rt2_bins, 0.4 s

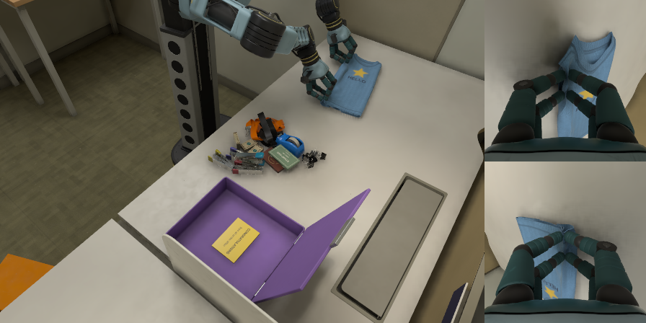R 473 -31 777, 52 -1 -85, -85 3 -52, 0, tips 18 -10 128, 19 6 127, -19 7 127, -19 -8 128. L 474 222 777, 53 -1 -85, 85 -2 53, 0, tips 19 10 129, 19 -6 127, -19 -7 128, -19 9 129. Base. Camera 660 -1019 1563, -30 57 -77, 89 46 0

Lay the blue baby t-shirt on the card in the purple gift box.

0 125 128 124 128 128 128 255 128 128 128 128 128 128 128 128 128 128 128 128 125 128 123 128 128 128 255 128 128 128 128 128 128 128 128 128 128 128 128 128 128 128
